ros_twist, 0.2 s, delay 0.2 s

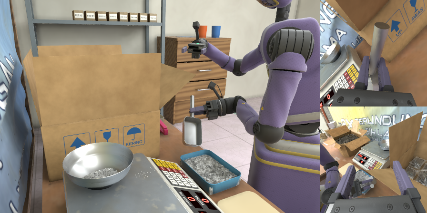R 415 -68 402, 0 100 -7, 100 0 1, 68. L 375 52 183, 91 38 -17, 16 -69 -70, 15. Camera 207 897 490, 32 -89 -32, -94 -34 2

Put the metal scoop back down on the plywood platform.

right_twist: {linear: {x: 0.000, y: 0.000, z: 0.000}, angular: {x: 0.00, y: 0.00, z: 0.00}}
right_gripper: {position: 0.068}
left_twist: {linear: {x: 0.096, y: -0.066, z: -0.065}, angular: {x: 0.53, y: 0.47, z: -0.01}}
left_gripper: {position: 0.000}
